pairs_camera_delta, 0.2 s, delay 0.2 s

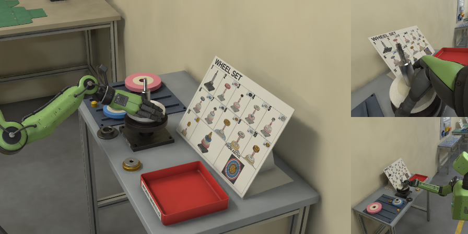R -97 -32 1683, 52 27 81, 78 23 -58, 96, tips 16 -23 117, 20 100 126, 3 117 123, -13 115 117. Base. Camera 930, 2 -86 -50

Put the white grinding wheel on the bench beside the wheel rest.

position x=-1 y=-25 z=-15 rotation rx=+0.2 ry=+1.7 rz=+0.1 thumb thumb_x=-2 thumb_y=+3 thumb_z=+1 index index_x=+1 index_y=+2 index_z=-1 middle middle_x=+2 middle_y=-10 middle_z=+3 ring ring_x=+1 ring_y=-4 ring_z=+2 | base forward=+0 left=+0 turn_left=+0.0
